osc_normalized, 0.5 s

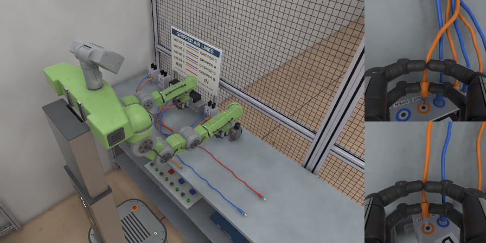R 639 -147 44, -5 39 -92, 3 92 39, 0, tips 19 -8 132, 18 6 130, -18 11 129, -18 -12 130. L 637 200 44, -6 39 -92, -1 92 39, 0, tips 19 9 129, 18 -6 129, -18 -12 129, -18 11 128. Base. Camera -293 -883 1217, 49 55 -68, 75 -66 1

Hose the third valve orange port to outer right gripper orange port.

[0.008, 0.008, -0.016, 0.007, 0.001, 0.022, 1.00, 0.000, 0.000, 0.000, 0.000, 0.000, 0.000, 0.000, 0.000, 0.000, 0.000, 0.000, 0.000, 0.010, 0.011, -0.016, 0.010, -0.008, -0.023, 1.00, 0.000, 0.000, 0.000, 0.000, 0.000, 0.000, 0.000, 0.000, 0.000, 0.000, 0.000, 0.000, 0.000, 0.000, 0.000]
